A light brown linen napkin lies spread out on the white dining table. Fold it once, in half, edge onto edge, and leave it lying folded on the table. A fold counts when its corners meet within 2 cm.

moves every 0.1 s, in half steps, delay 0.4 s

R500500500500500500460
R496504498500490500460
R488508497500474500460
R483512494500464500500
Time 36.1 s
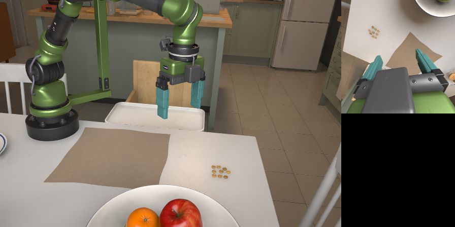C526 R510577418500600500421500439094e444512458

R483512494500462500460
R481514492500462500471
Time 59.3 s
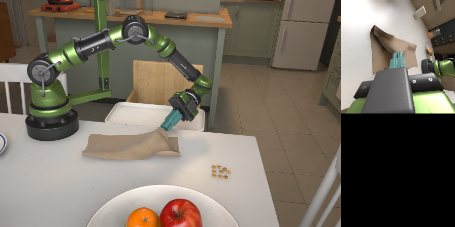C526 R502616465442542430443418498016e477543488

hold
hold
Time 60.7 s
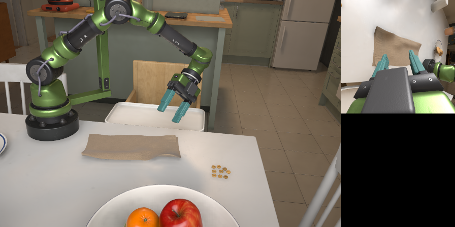C526 R504603463457573448429436471058e464524475

R506484484530490483500
R506486484530490481500
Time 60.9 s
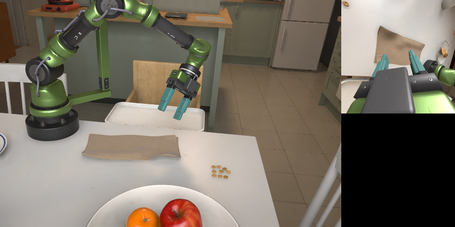C526 R505601462463582456426446461058e459519470

R504488484530490481500
R504488484528490481500
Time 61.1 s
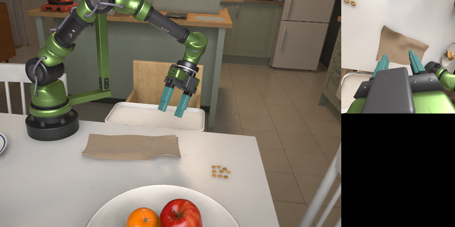C526 R506599460471589464424455452058e454516465

R506486484528488479500
R506486484528488479500
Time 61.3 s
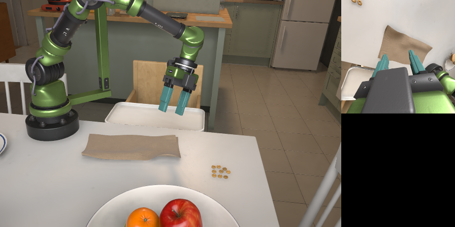C526 R506598458478594473423467445058e448513462

R503488486526490481500
R503492490515494488500
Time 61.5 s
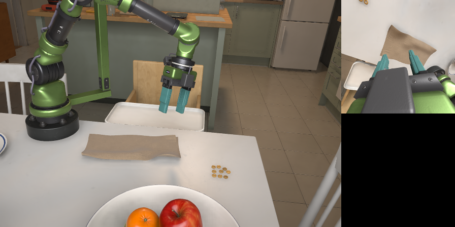C526 R507597457486597483424478439058e443511459

hold
hold
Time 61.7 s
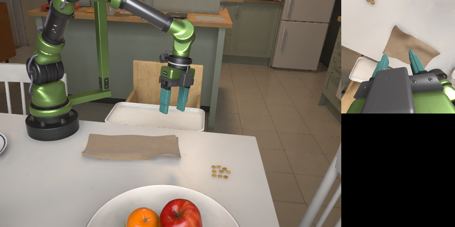C526 R507595455494600493425491434058e438509457

R500500500500500500500
hold
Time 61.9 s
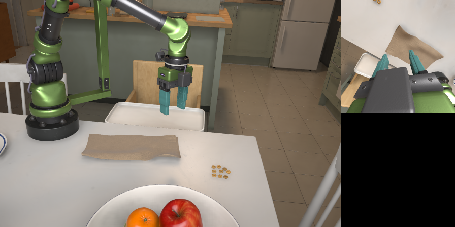C526 R508594454500600499427499432058e435509455

hold
hold
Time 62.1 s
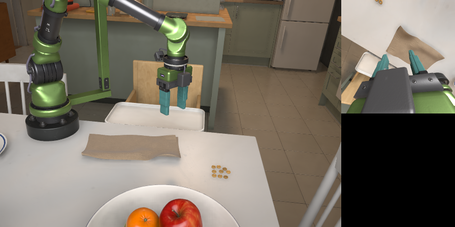C526 R508594454500600500427500432058e435509455

hold
hold
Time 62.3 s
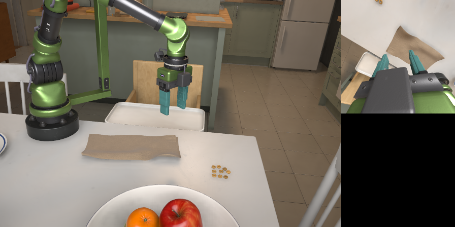C526 R508594454500600500427500432058e435509455

hold
hold
